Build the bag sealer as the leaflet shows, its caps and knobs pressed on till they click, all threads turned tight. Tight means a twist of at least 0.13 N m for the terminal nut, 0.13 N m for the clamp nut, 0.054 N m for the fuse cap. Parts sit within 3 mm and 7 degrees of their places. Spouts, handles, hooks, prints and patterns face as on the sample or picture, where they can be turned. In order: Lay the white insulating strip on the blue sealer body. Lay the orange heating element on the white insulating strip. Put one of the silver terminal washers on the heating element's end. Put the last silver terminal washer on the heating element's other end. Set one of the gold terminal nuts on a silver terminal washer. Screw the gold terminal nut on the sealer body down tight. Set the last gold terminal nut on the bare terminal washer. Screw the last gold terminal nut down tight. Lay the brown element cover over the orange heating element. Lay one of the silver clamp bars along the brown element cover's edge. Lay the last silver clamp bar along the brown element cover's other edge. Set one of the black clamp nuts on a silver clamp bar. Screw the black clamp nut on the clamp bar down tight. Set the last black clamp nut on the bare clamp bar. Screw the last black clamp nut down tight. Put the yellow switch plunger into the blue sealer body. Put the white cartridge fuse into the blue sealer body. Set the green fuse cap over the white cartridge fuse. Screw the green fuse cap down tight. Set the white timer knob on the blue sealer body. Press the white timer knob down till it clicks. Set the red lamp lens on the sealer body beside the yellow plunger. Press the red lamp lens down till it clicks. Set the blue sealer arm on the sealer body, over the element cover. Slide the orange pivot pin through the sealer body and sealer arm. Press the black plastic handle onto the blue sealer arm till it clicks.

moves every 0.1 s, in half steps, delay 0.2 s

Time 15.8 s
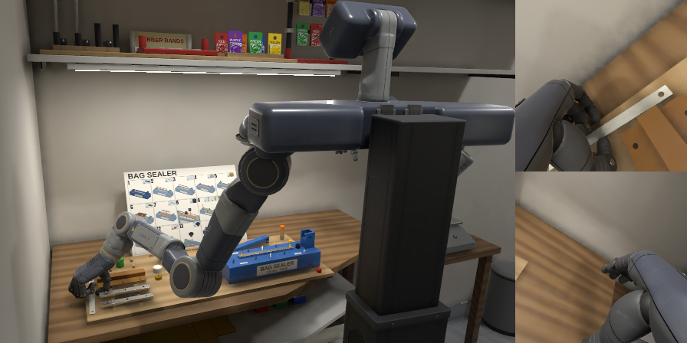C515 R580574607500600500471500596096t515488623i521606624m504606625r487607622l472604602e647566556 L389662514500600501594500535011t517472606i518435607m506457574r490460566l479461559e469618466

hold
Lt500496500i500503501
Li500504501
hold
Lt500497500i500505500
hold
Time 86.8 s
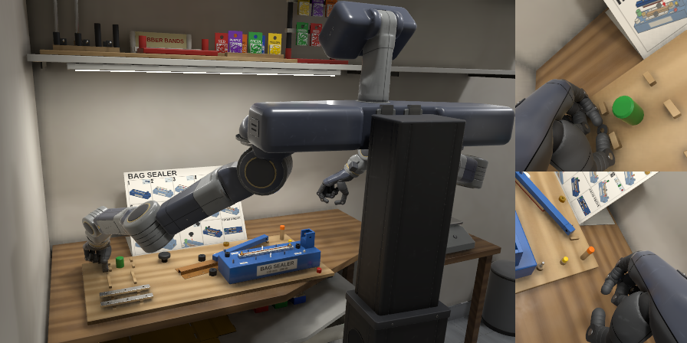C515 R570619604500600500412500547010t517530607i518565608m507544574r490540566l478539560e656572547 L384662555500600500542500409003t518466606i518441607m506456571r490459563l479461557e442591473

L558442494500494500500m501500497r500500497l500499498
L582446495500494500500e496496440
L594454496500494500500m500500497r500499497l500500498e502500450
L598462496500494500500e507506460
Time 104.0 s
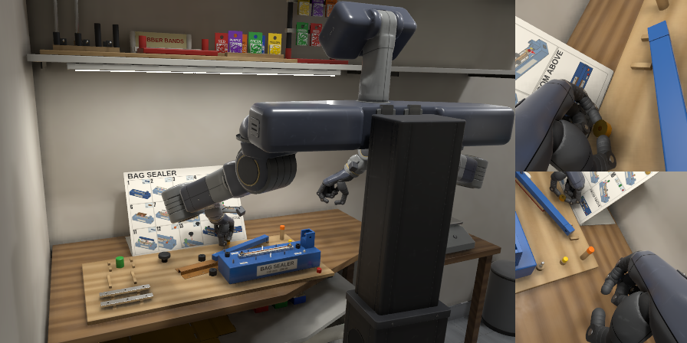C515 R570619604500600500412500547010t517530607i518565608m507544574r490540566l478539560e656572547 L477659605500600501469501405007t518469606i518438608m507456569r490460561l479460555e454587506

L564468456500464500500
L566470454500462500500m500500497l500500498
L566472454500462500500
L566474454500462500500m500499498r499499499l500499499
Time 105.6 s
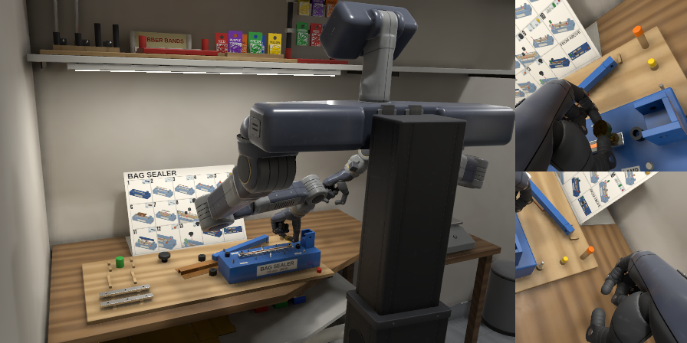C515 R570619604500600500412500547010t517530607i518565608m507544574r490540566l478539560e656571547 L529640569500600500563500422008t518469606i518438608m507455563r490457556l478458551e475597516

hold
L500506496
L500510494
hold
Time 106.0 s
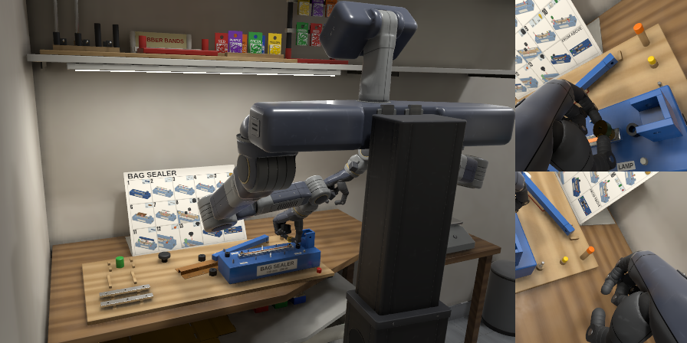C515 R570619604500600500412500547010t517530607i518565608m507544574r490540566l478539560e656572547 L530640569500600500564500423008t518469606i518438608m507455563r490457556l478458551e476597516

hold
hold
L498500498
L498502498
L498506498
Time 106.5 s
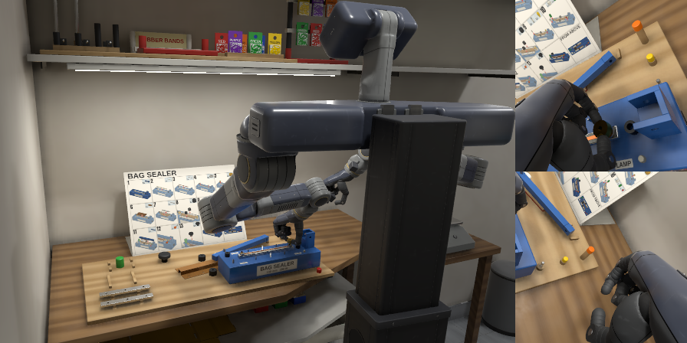C515 R570619604500600500412500547010t517530607i518565608m507544574r490540566l478539560e656572547 L530641568500600500564500423008t518469606i518438608m507455563r490457556l478458551e476598516

L498508496
L498506496
hold
L498500498
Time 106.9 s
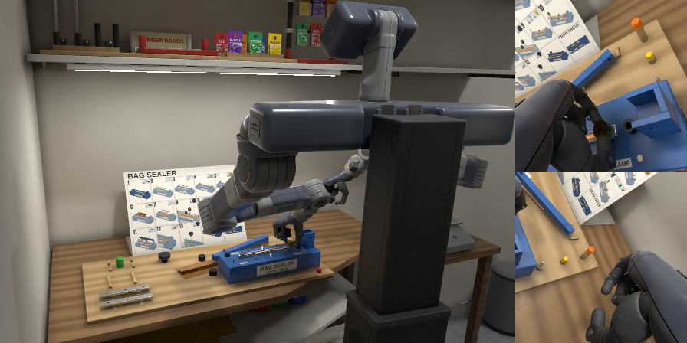C515 R570619604500600500412500547010t517530607i518565608m507544574r490540566l478539560e656572547 L530643568500600500564500423008t518469607i518438608m507455563r490457556l478458551e476598515

hold
Lt499496498i501506497
Lt500499499i501502499
Lt500501500i500499500
Lt500502500i500498500
Lt500504501i499497500
Li499497500
Lt500503500
Lt500501499i500498500m500501505r500501502l500500502
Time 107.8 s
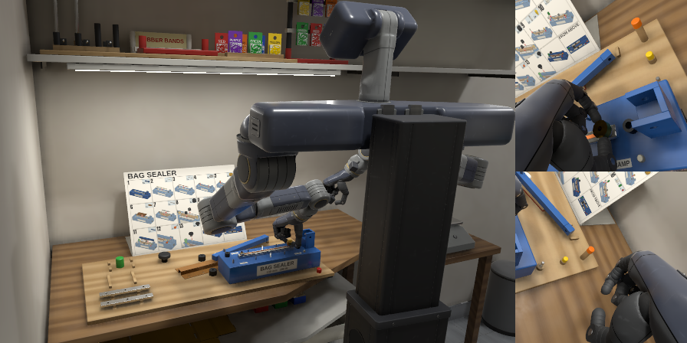C515 R570619604500600500412500547010t517530607i518565608m507544574r490540566l478539560e656572547 L530643568500600500564500423012t518472607i518436608m507455563r490457556l478458551e476599515

Lm500502507r500502506l500501503
Lm500502508r500501505
Lm500500506r500501503l501502505
Lm500499504r500502504l500501503
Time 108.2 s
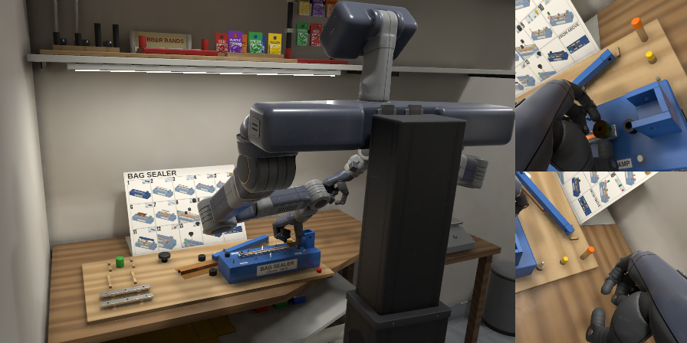C515 R570619604500600500412500547010t517530607i518565608m507544574r490540566l478539560e656572547 L530643568500600500564500423014t518474606i517433608m507457568r490459559l478459553e476599515

Lm500499503l500500503
Lr500501503l500500502
hold
L498498496r500499501
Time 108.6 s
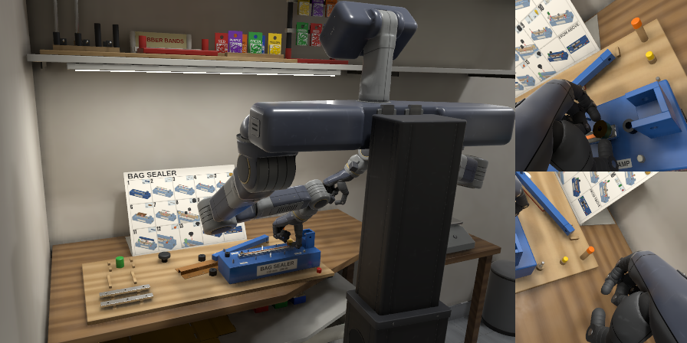C515 R570619604500600500412500547010t517530607i518565608m507544574r490540566l478539560e656572547 L530643568500600500564500423014t518474606i517433608m507456574r490461564l478460558e476599515

L488502490r500499501l501500501
L483504479
L495502474l500501501
L511500478
L518500501
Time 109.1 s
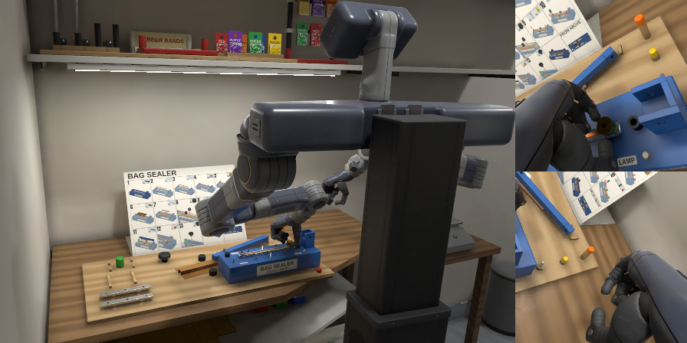C515 R570619604500600500412500547010t517530607i518565608m507544574r490540566l478539560e656572547 L528644566500600500564500423014t518474606i517433608m507456574r490460566l479460559e474600513

L521500521e519490523
L533500517t500499500l501500500e529490527
L542498508e535494523
L511498522i501505498e514492513
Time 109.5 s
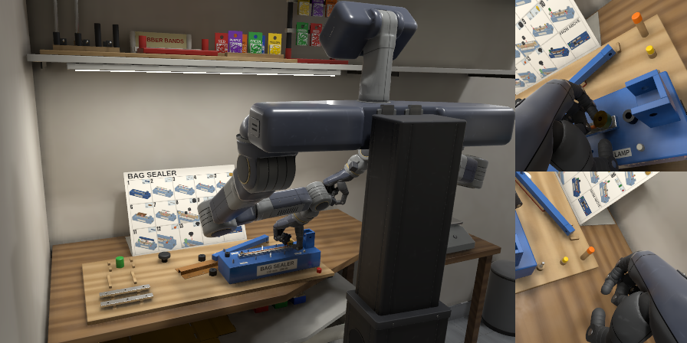C515 R570619604500600500412500547010t517530607i518565608m507544574r490540566l478539560e656572547 L531644566500600500564500424016t518474606i517431608m507456574r490460566l478461560e476599515

L473498535i501506498e486488501
L462498513i500502499e474496491
L469500483i500500501e473504483
L463500481t499500500
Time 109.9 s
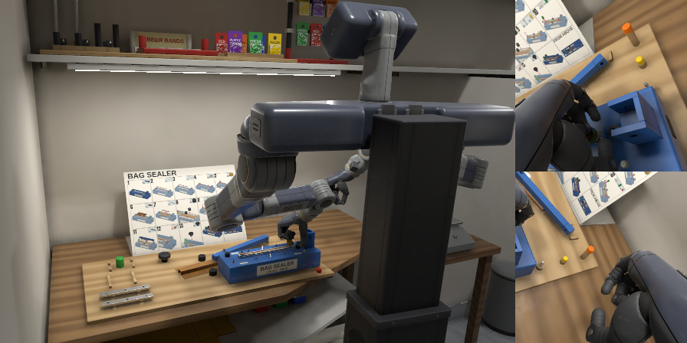C515 R570619604500600500412499547010t517530607i518565608m507544574r490540566l478539560e656571547 L533644572500600500564500423013t518473606i518434607m507456574r490460566l479461560e479598518

L454500486t497499500
L483500475t496497499
L523500463t498497498
L535500481
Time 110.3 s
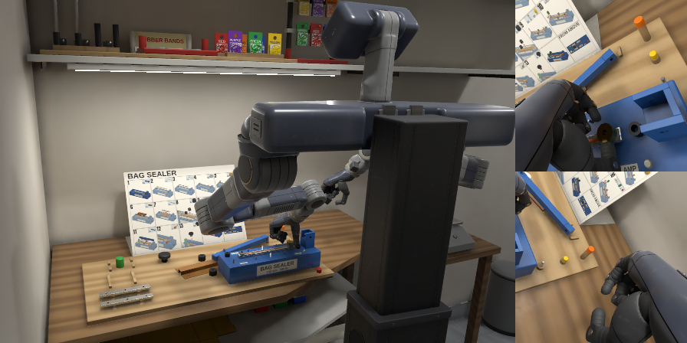C515 R570619604499600500412499547010t517530607i518565608m507544574r490540566l478539560e656572547 L526644569500600500564500423016t518476608i518434608m507456574r490460566l479461560e473599513

L530498511t501500500
L535498515t501500500i500500499e531488527
L542498508
L511500522
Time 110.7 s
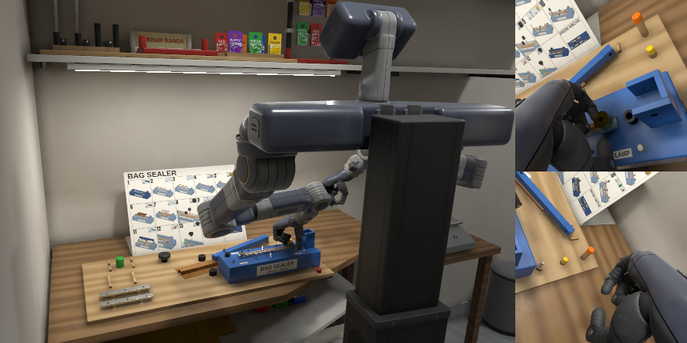C515 R569619604500600500412500547010t517530607i518565608m507544574r490540566l478539560e656572547 L531644566500600500564500424014t517473606i517431609m507456574r490460566l479461560e477600514

L473500537i501505498
L461498515i500502500
L469498481i499500500
L463498479i500499500e467502481
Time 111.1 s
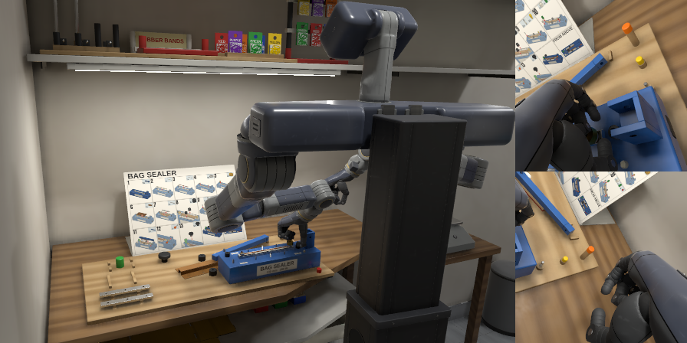C515 R570619604500600500412500547010t517530607i518565608m507544574r490540566l478539560e656572547 L533644572500600500564500423013t517473606i518433607m507456574r490460566l479461560e479598517

L454500486t497499499i500499500e465498481
L483498475t496497498e486504487
L523500463t498497498e516510499
L537500481t500499500e528504513
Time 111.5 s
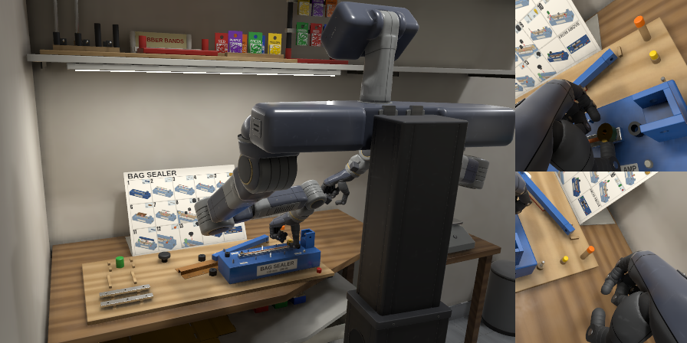C515 R570619604499600500412499547010t517530607i518565608m507544574r490540566l478539560e656572547 L526644569500600500564500423016t518475608i517433607m507456574r490460566l479461560e473599513

L530498511
L535498515
L542500508
L509500522i501505499
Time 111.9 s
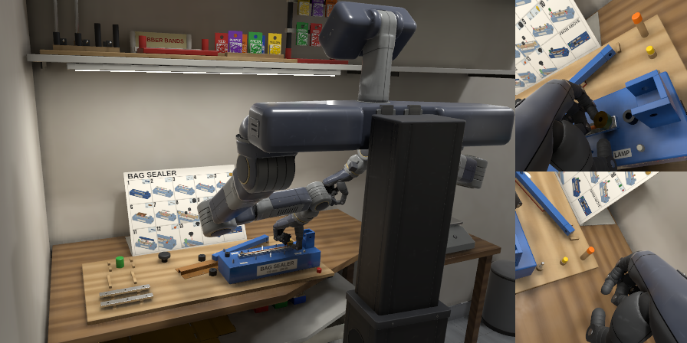C515 R569619604500600500412500547010t517530607i518565608m507544574r490540566l478539560e656572547 L531644566500600500565500424015t517473606i517431608m507456574r490460566l479461560e476600515

L471498537i500506499
L461498515i500502500
L469500483e473500485
L463500479i500499500e467500481
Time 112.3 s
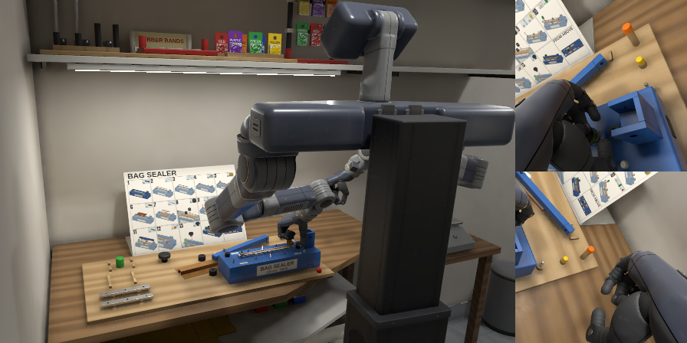C515 R570619604500600500412500547010t517530607i518565608m507544574r490540566l478539560e656572547 L533644572500600500564500423013t517473606i517433608m507456574r490460566l479461560e479598517

L455498484
L483498473t497497498
L523500463t498497498
L537500483t500499499
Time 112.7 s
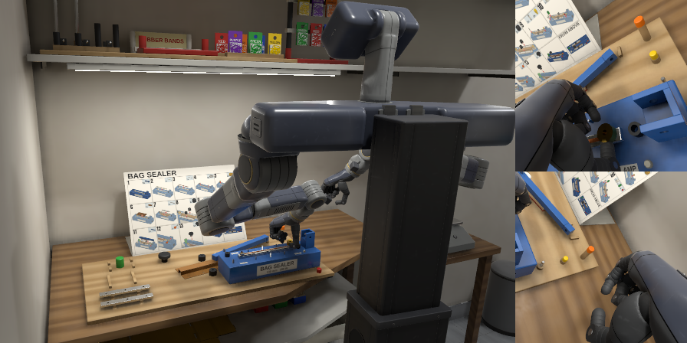C515 R570619604499600500412499547010t517530607i518565608m507544574r490540566l478539560e656572547 L526644569500600500564500423016t518475608i517433608m507456574r490460566l479461560e473599513

L530498511
L535498515t501500500e529490527
L542500508e533490525
L509500522i501505499e511490514
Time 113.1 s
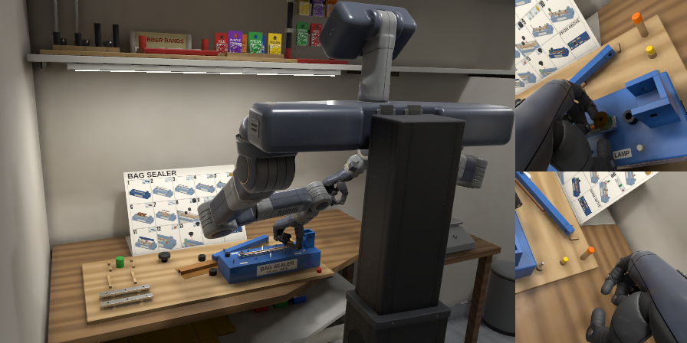C515 R569619604500600500412500547010t517530607i518565608m507544574r490540566l478539560e656572547 L531644566500600500564500424014t517473606i517431608m507456574r490460566l479461560e477600514

L471498537i501506498e484488501
L461498515i500502499
L469500481i499500500
L463500479i500499500
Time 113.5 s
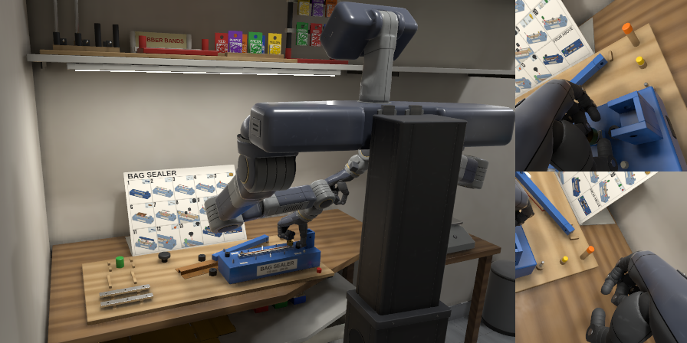C515 R570619604500600500412500547010t517530607i518565608m507544574r490540566l478539560e656572547 L533644572500600500564500423013t517473606i517433608m507456574r490460566l479461560e479598517

L454500486t497499500
L481498475t496497499
L521498463e512508502
L537500481e525500517
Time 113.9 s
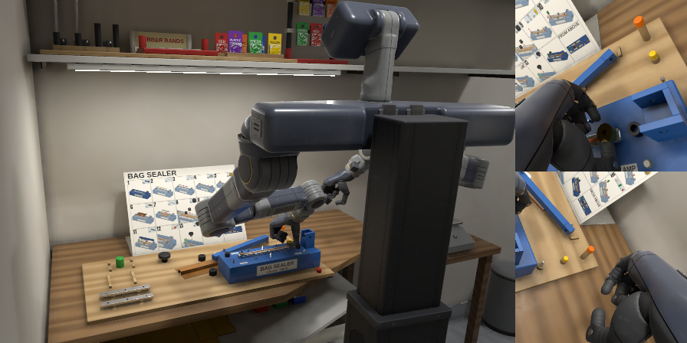C515 R570619604499600500412499547010t517530607i518565608m507544574r490540566l478539560e656572547 L526644569500600500564500423016t518475608i517433607m507456574r490460566l479461560e473600512

L530500511
L535498515t501500500
L544498506i500502500
L522500513
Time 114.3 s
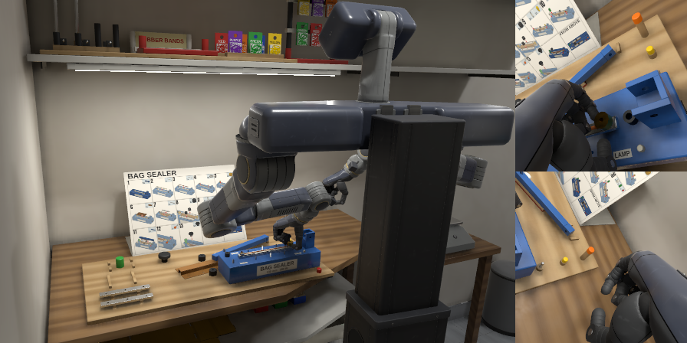C515 R569619605500600500412500547010t517530607i518565608m507544574r490540566l478539560e656572547 L531644566500600500564500424014t517473606i517431608m507456574r490460566l479461560e477600514

L487500520i500506499
L470498505i500502500
L466498487i500500499e471500485
L481500485i500499500
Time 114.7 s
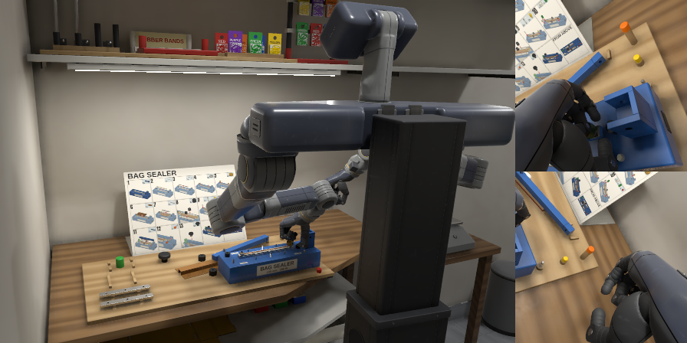C515 R570619604500600500412500547010t517530607i518565608m507544574r490540566l478539560e656572547 L535644570500600500564500423013t517473606i517433608m507456574r490460566l479461560e480599517

hold
L500500496
hold
L496498496
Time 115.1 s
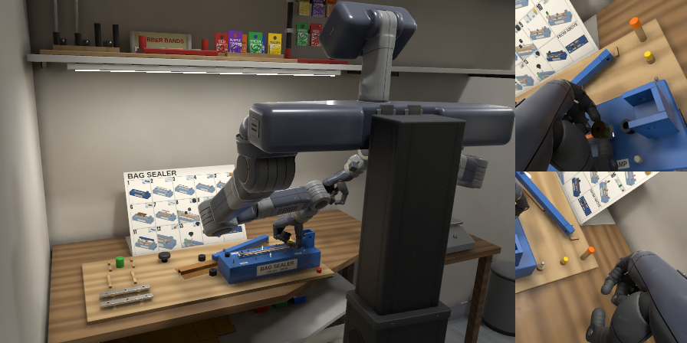C515 R570619604500600500412500547010t517530607i518565608m507544574r490540566l478539560e656572547 L530644569500600500564500423013t518473606i517433608m507456574r490460566l479461560e477600515

L486498487
L479500479
L491500474
L509500476
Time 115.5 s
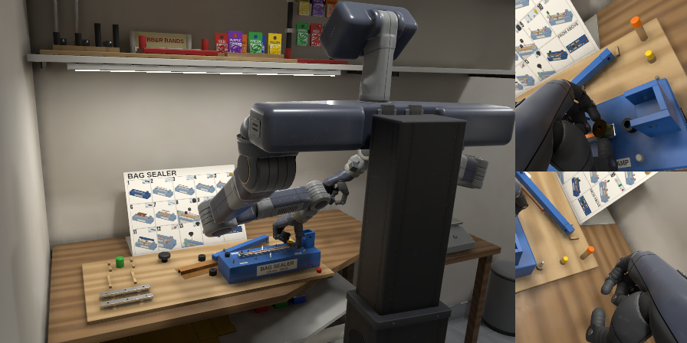C515 R570619604500600500412500547010t517530607i518565608m507544574r490540566l478539560e656572547 L529644568500600500564500423013t518473606i517433608m507456574r490460566l479461560e475600514

L518498499
L521498521
L533500519e531488527
L542500510e535490527
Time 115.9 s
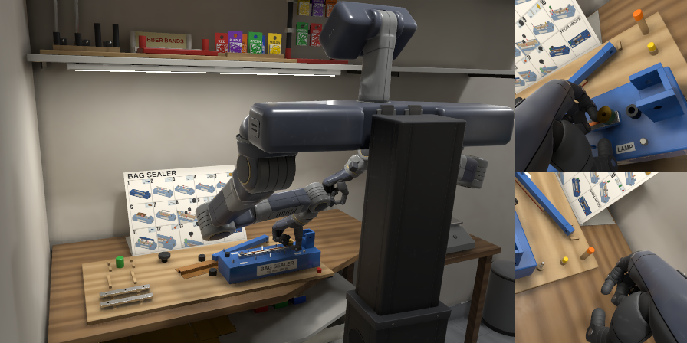C515 R570619604500600500412500547010t517530607i518565608m507544574r490540566l478539560e656572547 L530644564500600500564500423014t518473606i517433608m507456574r490460566l479461560e476601513

L511500522i501505499e513490515
L473498535i501506498e486490503
L461496515i500502499
L469498483i500499500
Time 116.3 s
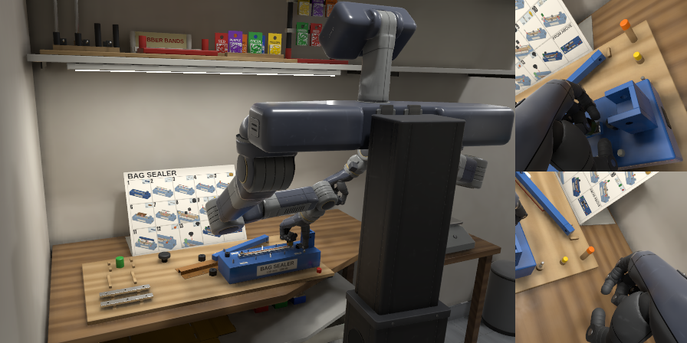C515 R570619605500600500412500547010t517530607i518565608m507544574r490540566l478539560e656572547 L535644570500600500564500423014t518473606i517432608m507456574r490460566l479461560e480599517

L463500479
L455500484t497498499
L483498475t496497498
L523500463t498497498e514506503
